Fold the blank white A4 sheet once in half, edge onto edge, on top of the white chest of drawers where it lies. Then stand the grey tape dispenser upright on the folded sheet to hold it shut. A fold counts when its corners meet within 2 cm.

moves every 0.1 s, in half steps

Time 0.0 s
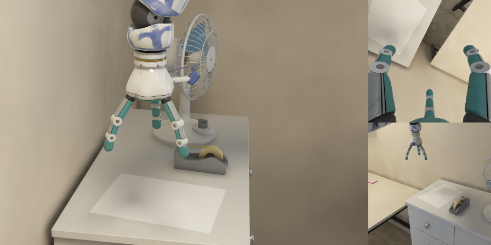C522 R487599476500600500489500401142t500418647i571541647m429541647e549516497

R504498498t500501500i499500500m501500500
R508504503500504500500t500512500i490494500m510494500
R509512508500512500500
R513522520500524500500t500511500i491495500m509495500
R516532527500534500500t500507499i491495499m509495499
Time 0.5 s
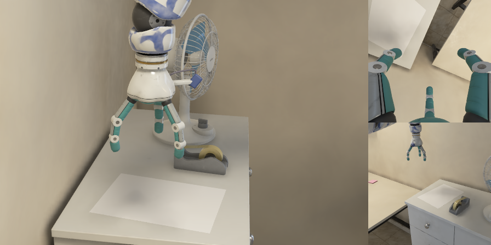C522 R487601478500600500481500402123t500431647i560535647m440535647e549517499

R520538532500542500500t500506500i491495500m509495500
R519542533500546500500t500505500i491495500m509495500
R519542533500546500500t500506500i490494500m510494500
R518542535500546500500t500507500i490494500m510494500
R517542537500546500500t500508500i490494500m510494500
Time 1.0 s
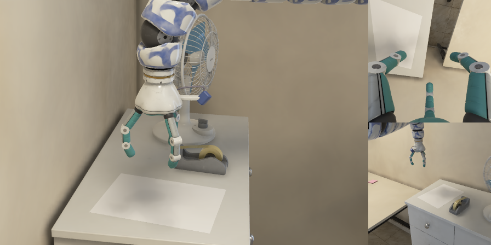C522 R490609484500600500455500411097t500439647i547527647m453527647e551524506

R520542536500546500500t500508500i490494500m510494500
R520544536500546500500t500508500i491495500m509495500
R521546535500546500500t500508500i496498500m504498500
R520546536502548501500t500508500i496498500m504498500
R520546536502546501500t500503500i499499500m501499500
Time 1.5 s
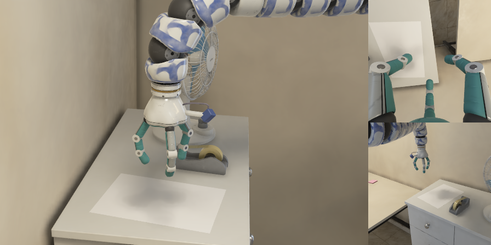C522 R494620493500600500426501432072t500453647i537521647m463521647e555532514

R517546540502546501500t500506499i489494498m511494498
R518548542500546500500t500505500i499499500m501499500e512542534
R518552542500546500500t500505500
R520554543500546500500t500503500
R518554547500548500500t500502500
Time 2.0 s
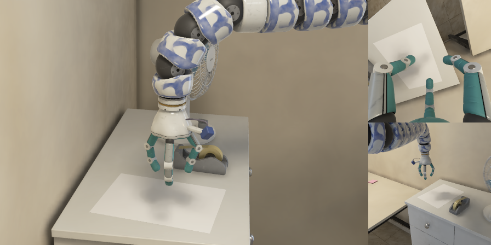C522 R497630502501600501409501459065t500459646i535520647m465520647e558541520

R516556548499548502500
R516560553499546502500
R518564554500546500500
R517566556500546500500
R516568557502546501500
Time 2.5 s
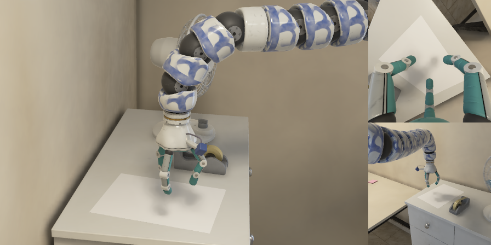C522 R500643513501600500400500491065t500460646i535520647m465520647e562553526

R517570558502546501500
R515568562502546501500
R515562555500542500500
R515556543500536500500
R511536531502526501500
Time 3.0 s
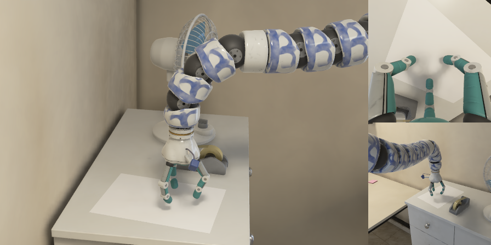C522 R503656524501600500402501520065t500460646i535520647m465520647e566566531

R506518516
hold
R503502502500502500500
hold
hold
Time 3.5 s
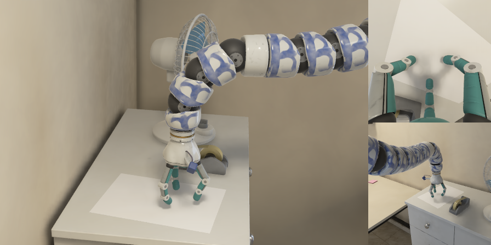C522 R503658526500600500403500525065t500460646i535520647m465520647e567569531

R502498497
hold
R502502497
R502506497
R502508497
R502508497
R500506496499500502500
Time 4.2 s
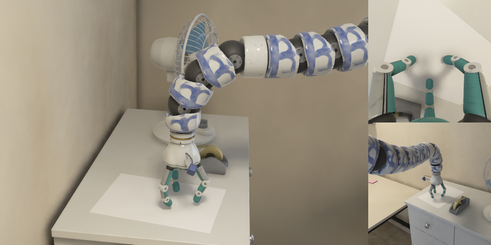C522 R503659525501600500403501525065t500460646i535520647m465520647e566569531

R500508496
R500508496
R502508497
R501508498
R501508498
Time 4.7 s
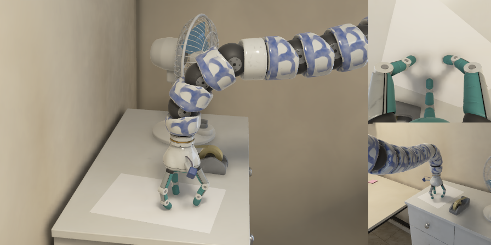C522 R503661525500600500403500525065t500460646i535520647m465520647e566570532

R501508498
R501498498
R504498498m500501500
hold
Rm500501500
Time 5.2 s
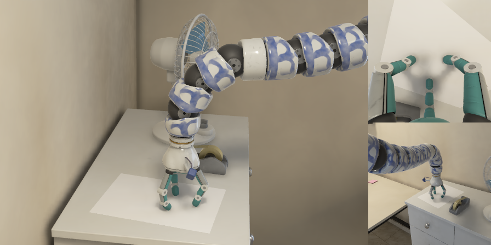C522 R502662525500600500403500525065t500460646i535520647m465520647e566570532

Rm500501500
Rm500501500
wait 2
R504500498
hold
R504502498
R508502498
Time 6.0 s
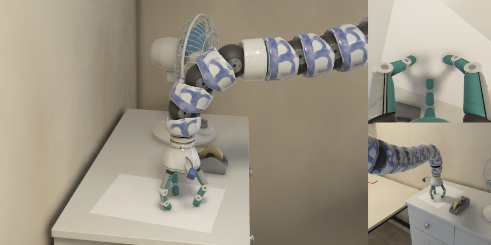C522 R503662525500600500403500525065t500460646i535520647m465521646e566570532

R515502498502498501500
R528502497
R539502494500496500500m499500500
R547502497501494498500
R553502496501494498500m499499500
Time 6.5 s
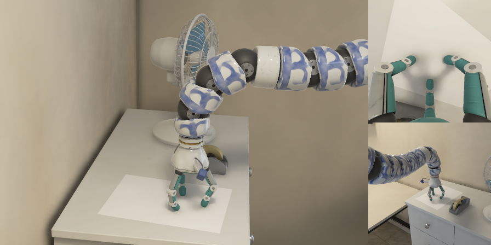C522 R509662525499600500402499522065t500460646i535521647m465521646e573577528

R553502498501494498500
R554504497501494498500
R555504495501494498500
R554504497501494498500i500499499
R554504497501494498500
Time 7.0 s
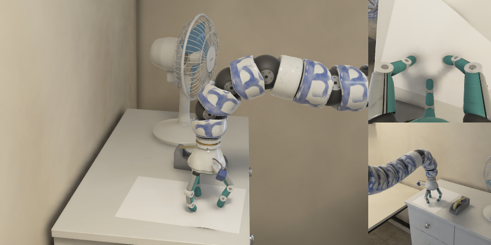C522 R519662525499600500402499518065t500460646i535520646m465521646e584584519

R553502498501494498500i500499500m500499501
R557502496501494498500
R554502497501494498500t500498501
R550504496501494498500t500499500
R543504496501494498500
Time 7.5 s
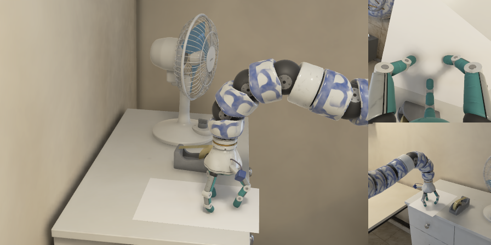C522 R529662525499600500401499514065t500460647i535520647m465521647e593589511

R531504496m499498500
hold
R511502498
hold
Ri501500500
hold
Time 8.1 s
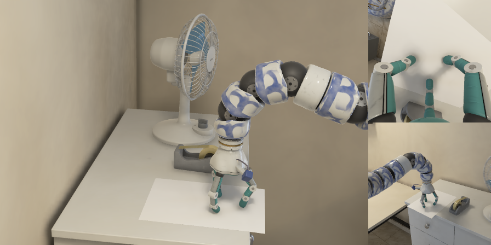C522 R531662525499600500401499512065t500459646i535520646m465520646e596590508

R504496498500500500500
R509488496501500506500e517496480
R519480493501500513500i501501501e535492460
R535476489502500520500m500501500
R549474491502500527500i499500500m501501500
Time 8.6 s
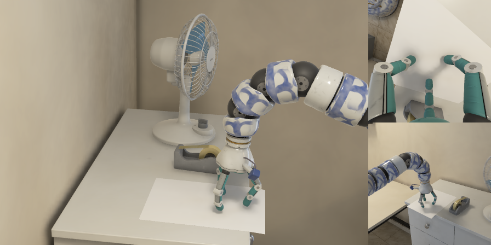C522 R534659524492600500401492512066t500459646i536521647m464520647e601589503

R558476492505500534500i499500500
R569488492506502535500
R575496491507502538500
R579504491507502538500e643542439
R576508492507500538500e647554459
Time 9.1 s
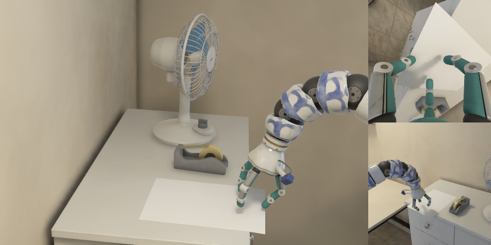C522 R546657522470595502405470513065t500459646i535521647m465520647e624594488

R557518496508500529500e618554478
R538528496507500519500
R517532496
R507530497
R505520496
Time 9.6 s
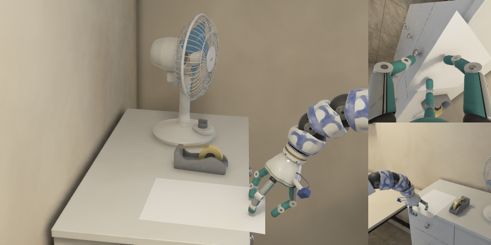C522 R553663522458591505410457511065t500459646i535521647m465520647e640602485

hold
hold
R501500498499500502500
hold
hold
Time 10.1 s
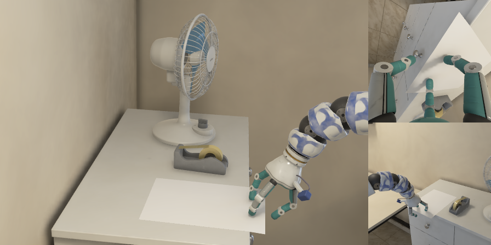C522 R553663522457590505410457511065t500459646i535521647m465520647e641602485

hold
R493496500
R485496502502502501500
R477496502
R477496502
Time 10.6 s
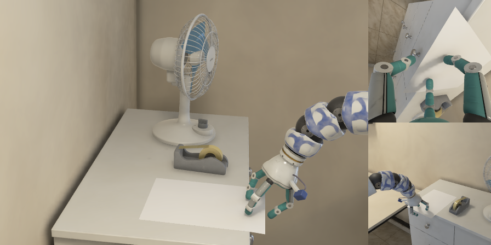C522 R550663522457590506411457512065t500459646i535521647m465520647e639602486

R477496502500502500500
R479496503t500506500i495496500m505497500
R485496502t500512500i490493500m510494500
R492494502t500512500i489493500m510494500
R497492498t500512500i489494500m510494500
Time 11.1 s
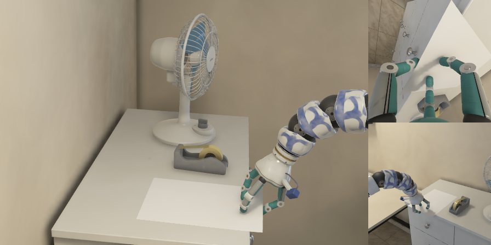C522 R547663523457590506411457513044t500470646i526515647m474515647e636602487

R499492497t500512500i489494500m511494500
R501492498t500512500i489494500m511494500
R501490498t500501500i497498499m502499499
R501490498t500502499i495497498m504498498
R501488498t500501500i498499499m502499499
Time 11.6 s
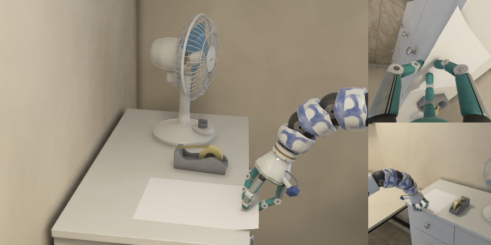C522 R547661523457590506411457513023t500480646i516509646m483510646e635602487

R501490498t500504499i496498499m504498499
R501488498m503498500
R503488499
R503488499t500499501i501501501m499501501
R501488498t500501500i499500500m500499500
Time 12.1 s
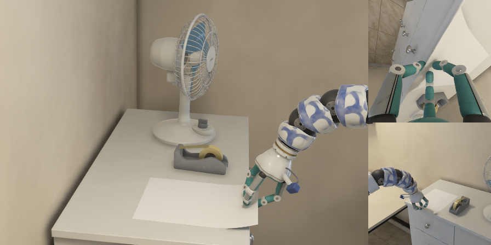C522 R547659523457590506411457513017t500482646i514508646m486508646e635601487

R502488497t500502501i500500501m501499501
R502488497t500501499i498499499m502499499
R502488497t500501501i500500501m501500501
R501486498t500502499i498498499m502499499
R501486498t500499501i501501501m499501501
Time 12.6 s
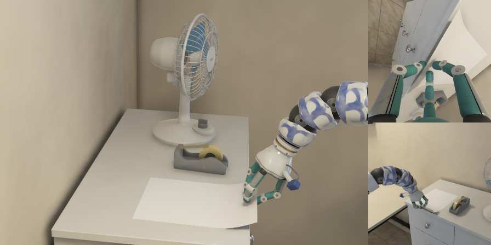C522 R547657523457590506411457513014t500485646i512507646m487507646e635600486

R501486498t500501500i501500500m500500501
R499486497t500500501
R499486497
R499486497
hold
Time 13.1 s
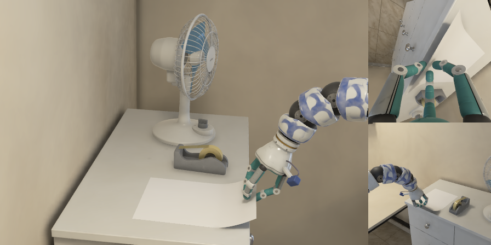C522 R546654523457590506411457513015t500485647i514508646m487508647e634599486

hold
hold
Rt500505500i496498501m505497500
hold
Ri496498500
Rt500504499i496498498m505497498
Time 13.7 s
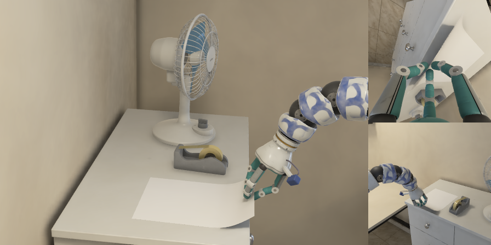C522 R546654523457590506411457513006t500489647i510506647m491505647e634599486

Rt500500499i498499499m500500499
hold
Rt500499500i500500501
hold
Ri499500500m501500500
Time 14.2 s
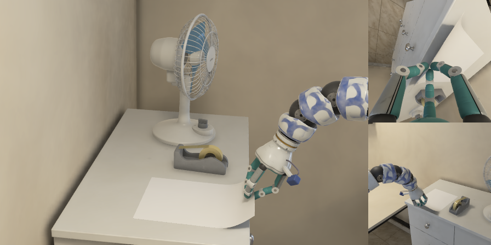C522 R546654523457590506411457513005t500489646i509505647m491505646e634599486

Rt500502499i497498498m503498499
hold
hold
R504498498
R505496496
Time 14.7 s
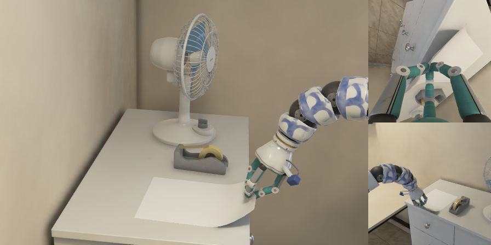C522 R546654523457590506411457513002t500490646i507504646m493504646e634599486

hold
hold
hold
R496476500502500504500
R491452499502500508500e498478489
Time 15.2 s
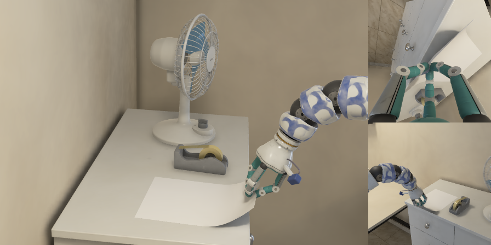C522 R546653522457590506411457513002t500490646i507504646m493504646e634598486

R484420499503500514500
R480398502502502515500
R476382501503502518500
R474378500504500517500
R471376498502500515500e473454487
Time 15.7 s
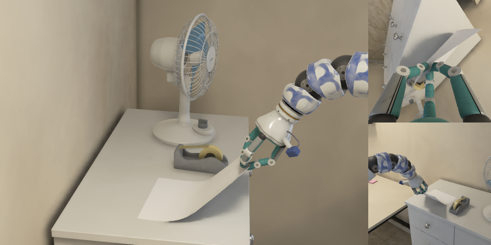C522 R542634523448585508416447512002t500490646i507504646m493504646e633591483

R467372500503500514500e462450490
R462372500502500511500e451430480
R462378500502500508500e445414474
R457378501e436392471
R451380502500500500500e428394483
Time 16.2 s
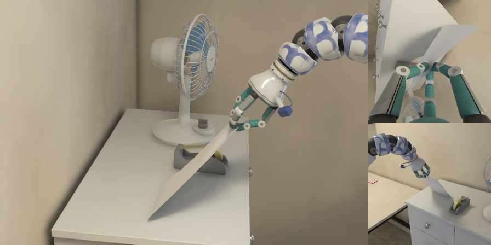C522 R533607524442581509420441512002t500490646i507504646m493504646e623577479

R439386506500500496500e410404504
R425398509499500490500
R411436512497500486500
R402474516496500483500
R394510518498500485500
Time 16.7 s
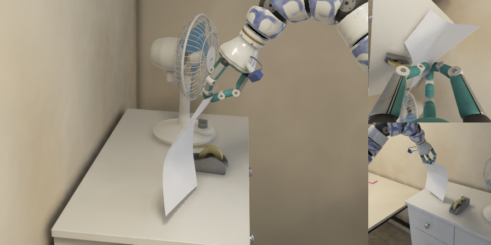C522 R516592526449585508415448512002t500490646i507504646m493504646e603561484

R389538517
R389558517
R392568517
R414580512498498511500
R442596506500498522500
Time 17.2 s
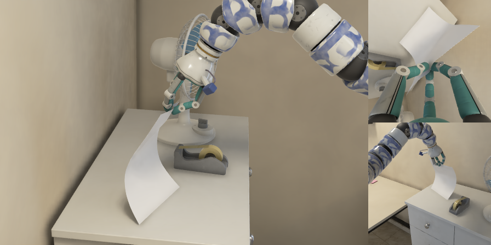C522 R495604529451587509414450512002t500490646i507504646m493504646e588564501

R475602498502498534500
R503598495503500540500
R523592493504500545500e603636473
R533590493507500549500e616652479
R540590493508500550500e624660491
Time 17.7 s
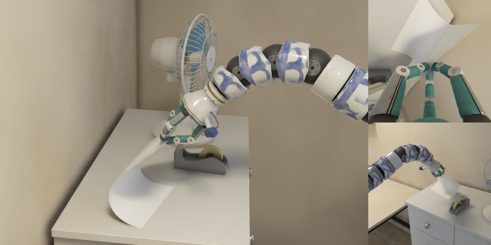C522 R494623529429570510431429510002t500490646i507504645m493504646e603586499

R542586494509500549500e625642494
R546588491508500543500
R544586490506500535500
R543582489503500528500
R536572492503500521500
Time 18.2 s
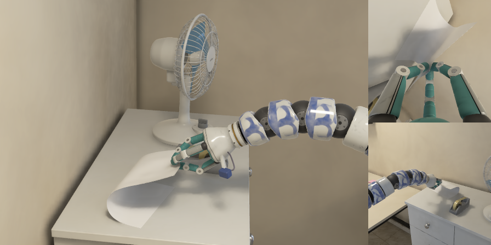C522 R501639528414550513451413507002t500490646i507504645m493504646e624609498

R529556495
R518530497502500508500
R510514499
hold
hold
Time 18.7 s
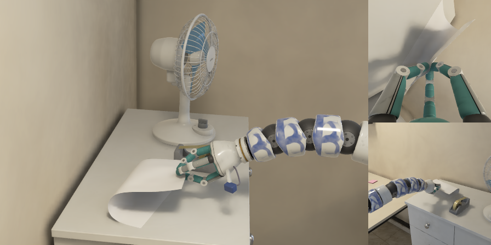C522 R504644528412545513455411506002t500490646i507504645m493504646e630615499

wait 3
R502498497
R499500497500502500500
R492504495498504499500
R479508492498508496500
R465512487499512494500
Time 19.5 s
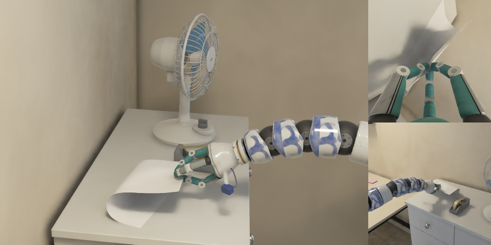C522 R502646527413546515454411508002t500490646i507504645m493504646e628614498

R454512483499516494500
R447508483499518494500
R445510479496516495500
R446512480498516496500
R450514482499516494500
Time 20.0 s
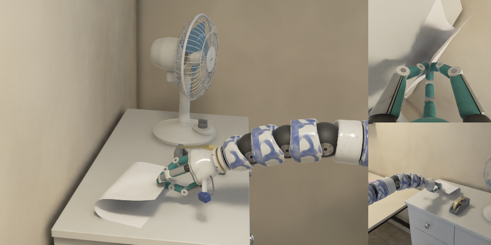C522 R491649524417550525452413515002t500490646i507504645m493504646e617608496

R455512485499516494500
R465508492499514497500
R479502496
hold
hold
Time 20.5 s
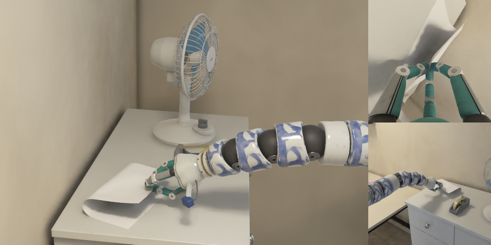C522 R485651523420551530452414518002t500490646i507504645m493504646e609608498

hold
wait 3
R494500494498504499500
R487500491498510499500
R474500488499516497500
R466498490499518497500
